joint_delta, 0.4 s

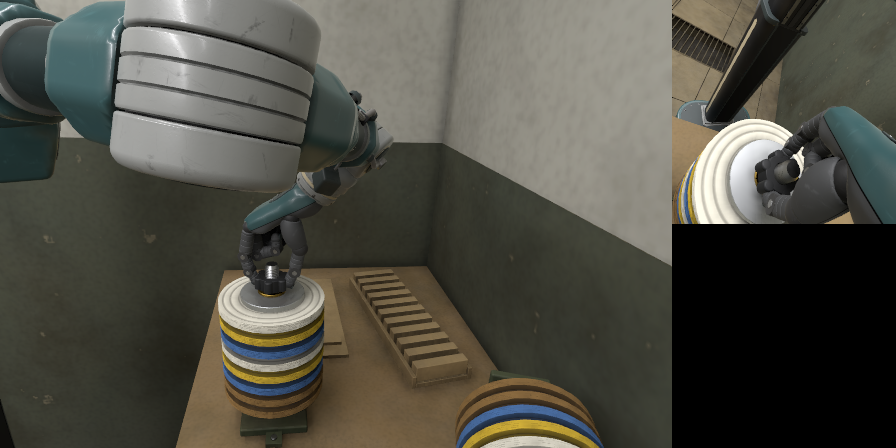R joints 90 69 -105 115 121 -82 -101, 337 -215 239, -1 -1 -100, -78 63 0, 19, tips 15 25 124, 16 72 125, 6 45 63, -10 43 56, -22 42 51. Torso joints 775. Base. Camera 135 -717 527, 48 80 -36, 86 -50 4

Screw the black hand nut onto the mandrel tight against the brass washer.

R483586514544490634685485t505538484i504464486m500499501r500500500l501499501 B500500500
